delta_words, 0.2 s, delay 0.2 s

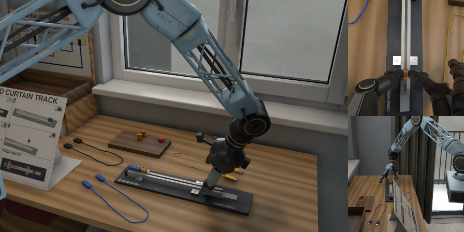R 115 614 844, -33 92 22, 38 -8 92, 6, tips 0 -17 175, 30 98 175, 0 13 178, -30 95 176. Camera 666, 1 42 91, 100 -1 0

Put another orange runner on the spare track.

R left 89 away 33 tipaway 0 close 6t500510496i500500500m500484492r500500500
